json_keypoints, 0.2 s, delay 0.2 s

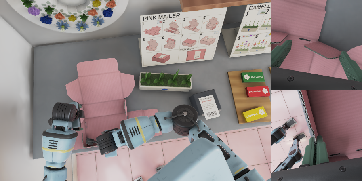R 415 97 63, 0 1 -100, 95 -30 0, 3. L 599 194 79, 2 -1 -100, 96 -29 2, 101. Base. Camera 368 -1 1015, 24 -12 -96, -43 -90 0
{"right": {"points": [415.3, 95.7, 183.4, 404.3, 100.1, 63.4, 425.9, 93.3, 63.4]}, "left": {"points": [596.5, 194.9, 198.8, 656.2, 176.2, 80.0, 540.8, 211.3, 77.7]}, "base": [0.0, 0.0, 0.000]}

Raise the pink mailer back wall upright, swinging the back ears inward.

{"right": {"points": [416.8, 95.0, 172.5, 407.7, 98.5, 52.5, 426.7, 92.1, 52.6]}, "left": {"points": [559.6, 207.9, 207.2, 616.1, 189.9, 87.1, 501.9, 224.6, 87.4]}, "base": [0.0, 0.1, 0.000]}
